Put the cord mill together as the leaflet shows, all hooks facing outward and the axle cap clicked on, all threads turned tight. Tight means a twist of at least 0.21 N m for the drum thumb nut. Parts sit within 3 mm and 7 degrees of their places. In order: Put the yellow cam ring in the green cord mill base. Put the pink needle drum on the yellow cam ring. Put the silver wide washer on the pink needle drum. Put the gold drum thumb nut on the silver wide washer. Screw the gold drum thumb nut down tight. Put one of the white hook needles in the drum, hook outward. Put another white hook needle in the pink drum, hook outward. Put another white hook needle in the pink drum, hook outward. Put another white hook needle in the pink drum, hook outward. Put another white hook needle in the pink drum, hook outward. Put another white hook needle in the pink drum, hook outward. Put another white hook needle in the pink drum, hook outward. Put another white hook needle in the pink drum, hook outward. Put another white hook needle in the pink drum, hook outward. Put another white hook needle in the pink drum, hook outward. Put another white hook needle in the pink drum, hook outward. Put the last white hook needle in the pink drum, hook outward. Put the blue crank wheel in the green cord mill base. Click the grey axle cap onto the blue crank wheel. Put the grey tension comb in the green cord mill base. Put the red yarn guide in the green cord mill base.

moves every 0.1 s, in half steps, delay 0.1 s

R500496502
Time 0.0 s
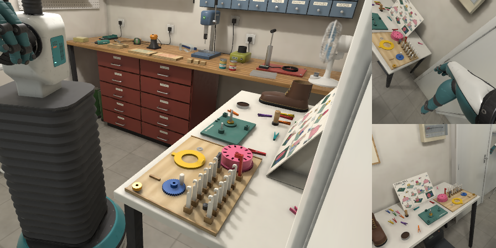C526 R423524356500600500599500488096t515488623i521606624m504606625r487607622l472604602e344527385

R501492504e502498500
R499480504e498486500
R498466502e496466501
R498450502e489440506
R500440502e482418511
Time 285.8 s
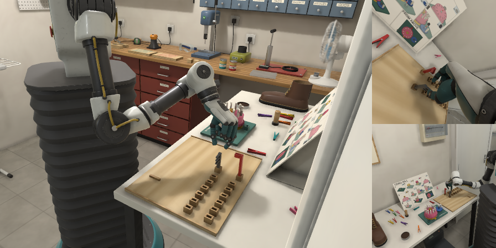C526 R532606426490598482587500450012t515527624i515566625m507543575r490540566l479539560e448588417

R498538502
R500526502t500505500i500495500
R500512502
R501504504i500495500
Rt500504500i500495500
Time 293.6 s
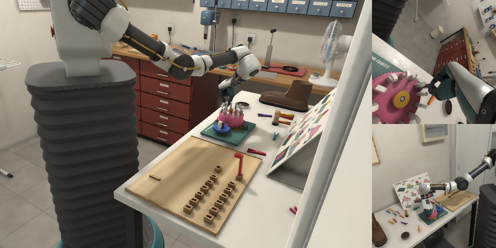C526 R553611534517597519420502561000t515536624i516557626m507545563r490543556l478542551e494556483

R496498501t500496500i500503499
Rt500495500i499504500
Rt500491500i499509500m500499505r500498504l500499504
Rt500494500i499507500m500499504r500499503l500499503
Rm500499508r500498507l501498506
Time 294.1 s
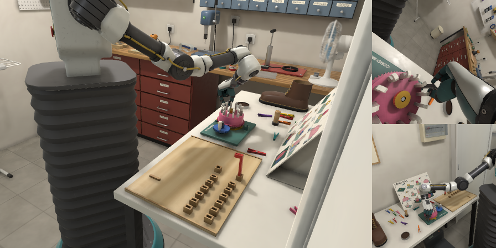C526 R553611534517597519421502561012t515528624i515565625m507544566r490542558l478541553e494556483

R498494500r500499504l500499503
R498482500m499501504r500500504l500500503
R498464500t500499500i500501500m499500502r500500502l500500502
R496436501m500500502r500500502
R496416491500504500500m500500502r500500502
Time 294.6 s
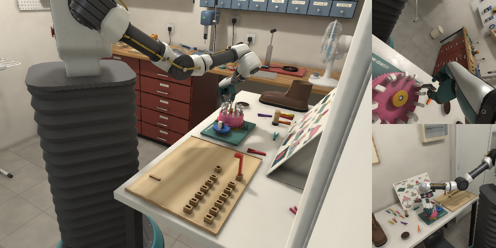C526 R553605534517597519421502561014t515527624i515567625m506543572r490541564l478540558e494557483

R498426456500520502500m500500502r500500502l501500501
R501452416499536506500r500499501
R505478389497546509500r500499501
R507490379497550509500l500500501
R507498379498550511500
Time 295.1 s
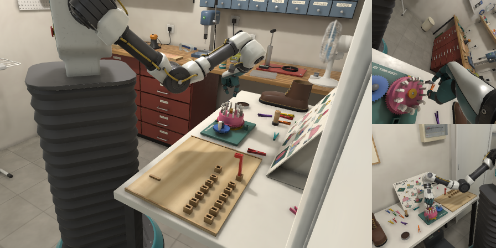C526 R554594514518598513441500581014t515526624i515568625m506543574r490540566l479539559e491569469

R505498379500552510500
R507496381499552508500
R505498381497550509500
R507498381497550509500
R507498379499552508500
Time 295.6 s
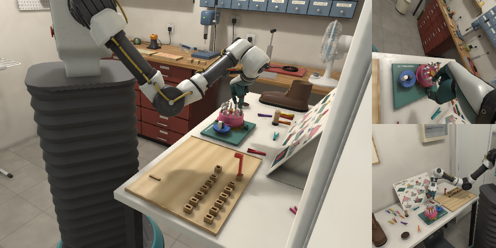C526 R556594483514599505482498598014t515526624i515568625m506543574r490540566l478539560e487576437

R507496379499552508500
R507496379499552508500
R507496381497550509500
R506500385497548509500
R504508400499544506500
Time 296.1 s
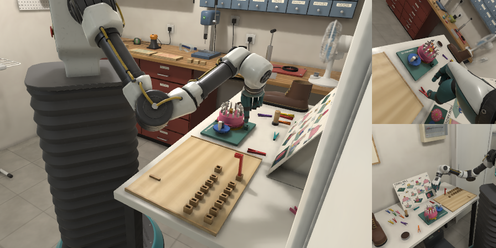C526 R558594453507600499526499597014t515526624i515568625m506543574r490540566l478539560e480567401

R504520420499536504500
R502528455500520502500
R501528484500508502500
R500516500
hold
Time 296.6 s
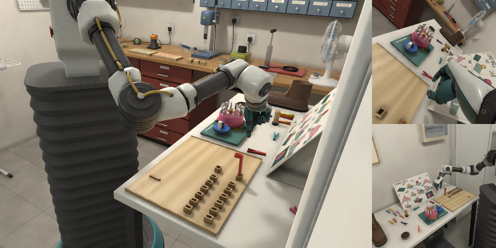C526 R559600441504600498542500591014t515526624i515568625m506543574r490540566l478539560e475561391

hold
R498498500
hold
B497498494
B490493481
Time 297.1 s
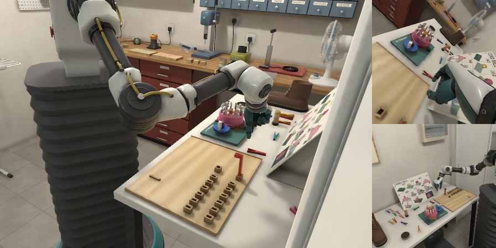C526 R558601440504600498542500591014t515526624i515568625m506543574r490540566l478539560e474561390

B483488466
B479486460
B482488466
B491494483
hold
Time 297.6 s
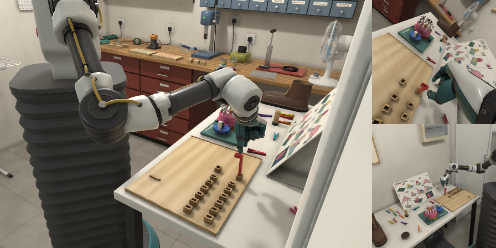C526 R546600415505600498552499586014t515526624i515568625m506543574r490540566l478539560e458561376

hold
hold
hold
hold
hold
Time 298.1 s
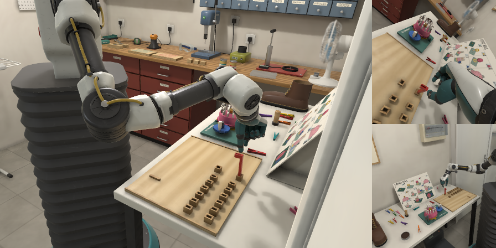C526 R548601418504600497551500586014t515526624i515568625m506543574r490540566l478539560e459561377

hold
hold
hold
hold
R501506504
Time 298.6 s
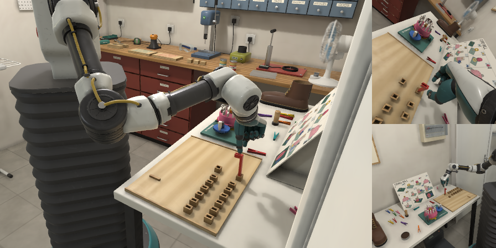C526 R548600418504600497551500586014t515526624i515568625m506543574r490540566l478539560e459561377

R501514504498500500500
R501526504
R498532502
R498530502
R498522502t500504500i500496500
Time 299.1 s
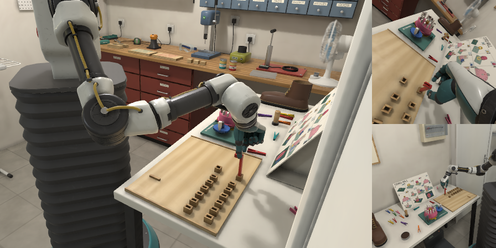C526 R548607418504600497551501586014t515526624i515568625m506543574r490540566l478539560e458565381

R500510502
Rt500504500i500496500
R498498502t500504500i500496500
Ri500496500
Rt500504500i500495500
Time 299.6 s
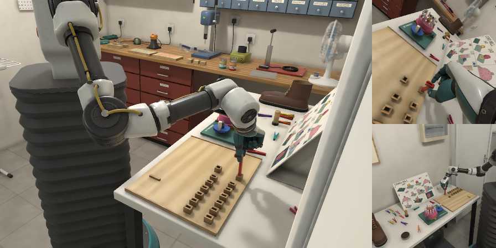C526 R548609418504600497551501586005t515532624i515562625m506543574r490540566l478539560e458566382

Rt500504500i501495500
Rt500504500i501495500
Rt500500499i500499500
Rt501505498i501494498m500500499r500500499l500500499
R498490500t501511497i501489496m500500497r500500497l500500497
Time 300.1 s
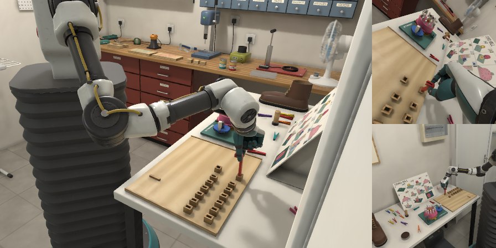C526 R548609418504600497551501586002t515534624i516558626m506543574r490540566l478539560e458566382

R498478500t501514496i502487495l501500497
R501456504m500500497r500500497
R502430510t501514495i502487495m500500497r500500497l501501498
R509430537m500500497l501500498
R520456578500500502500m500500497r500500497l500500498
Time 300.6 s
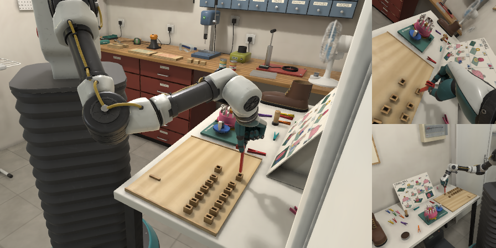C526 R549598420504600496551501586000t515535624i516557625m506544569r490540561l479540555e461563380

R531486614t502514496m500500497r500500497l500500498
R537494628502502502500
R537496628500502502500m500500497r500501497l500501498
R534496622500502502500
R532494622m500500497l500501498
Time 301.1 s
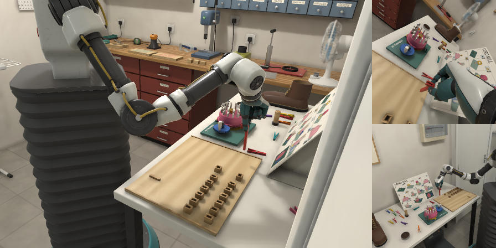C526 R558596450502600498552501585000t515535624i516557625m506544565r490541557l479541553e474577417

R532494622
R532492622500500500500m500501498r499501499l500501499
R532494622500500502500
R532494622502502502500
R532494622t502514495r500502499
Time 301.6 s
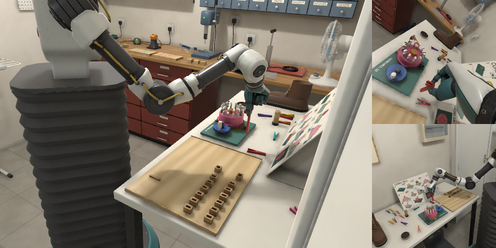C526 R566596480500600499553501585001t515536624i516557625m507545563r490542556l478542551e482571449

R531496616
R528502609500500500500
R521512582
R510522545
R502524514502502498500
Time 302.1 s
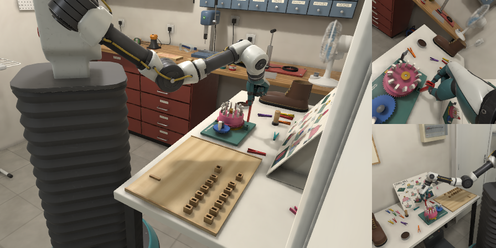C526 R573598503499600499553502585000t515536624i516557625m507545563r490543556l478542551e486560464

hold
hold
R498496500
hold
hold
R496500501502506498500
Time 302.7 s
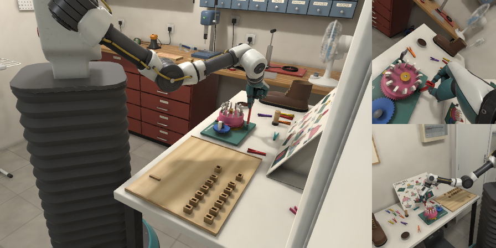C526 R573600503499600500553501585000t515536624i516557625m507545563r490543556l478542551e486561464

R492504499504510497500
R492508499
R496508499
R498510500
R498510500
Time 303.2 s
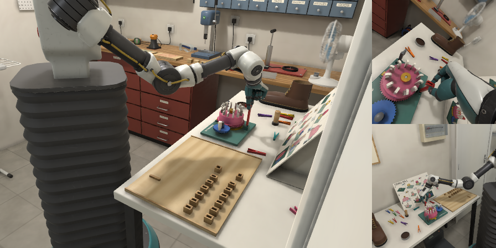C526 R572602503501600501557499582000t515536624i516557625m507545563r490543556l478542551e484564464

R496506503
R496502501
R496500501
hold
hold
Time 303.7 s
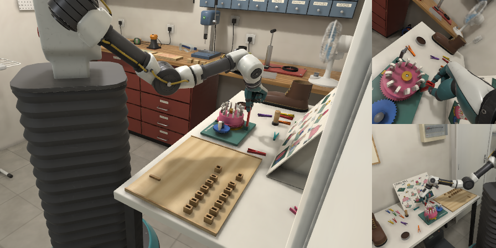C526 R572604503501600501557499582000t515536624i516557625m507545563r490543556l478542551e483564464

R498502502502502500500
R498506502
R496510501
R496508501t502510497i502490497
R496506501t501503499i501497499
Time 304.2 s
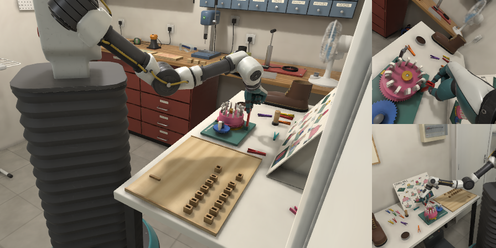C526 R572606503501600502558498582000t515536624i516557625m507545563r490543556l478542551e483565463

R498502502t500499500i500501500
Rt499497500i499503500
R498498500t500495500i499505500
Rt500491500i499509500m500498503r500498504l501498502
Rt500493500i499507500m500497505l500499502
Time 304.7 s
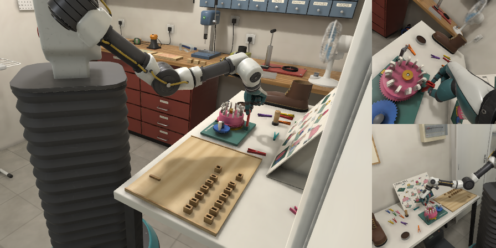C526 R572607503500600502558498582009t515530624i515563626m507544563r490543556l478541551e483565463

Rt500496500m500500506r500498507l501498506
R496492503m500500504r500500504l500499504
R496484503m500500503r500500502
R496468503i500499500m500500502r500500502l500500502
R496442501m500500502
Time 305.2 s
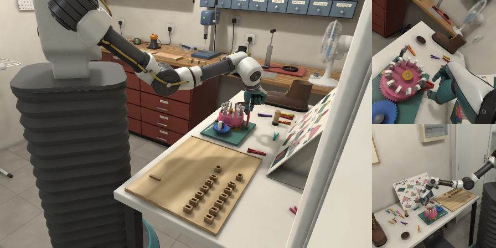C526 R572605503501600502558498582014t515526624i515568626m507543570r490541563l478539557e483564463

R490424492t500492500i500508500m500500502r500500502
R472424466t500483500i500517500m500500502r500500502l500500502
R451436440m500500502
R438446424m499501503r500499501l501500501
R437454422r500499501
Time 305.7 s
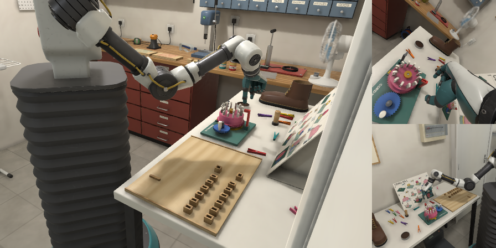C526 R565589493501600502558497582038t515510624i515584626m506543573r490541566l478539559e480570459

R440460427
R449468440
R464476460
R477484476
hold
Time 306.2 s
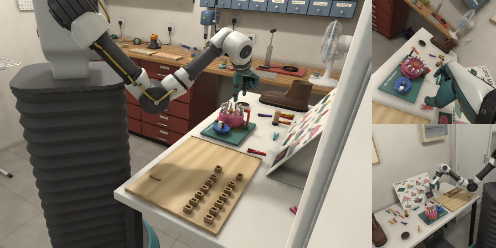C526 R554582479501600502558497582040t515509624i515585626m506544575r490540566l479539559e476576449

hold
hold
hold
hold
hold
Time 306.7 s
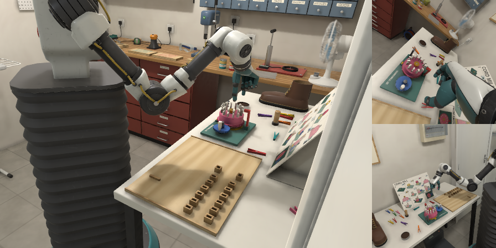C526 R554582479501600502558498582040t515509624i515585626m506544575r490540566l479539559e476576449

hold
hold
hold
hold
hold
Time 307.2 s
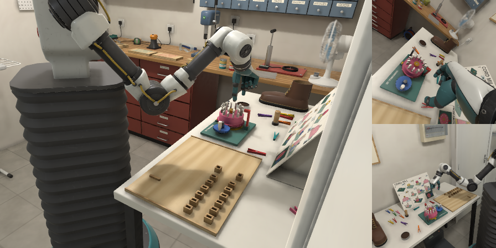C526 R554582479501600502558498582040t515509624i515585626m506544575r490540566l479539559e476576449

done
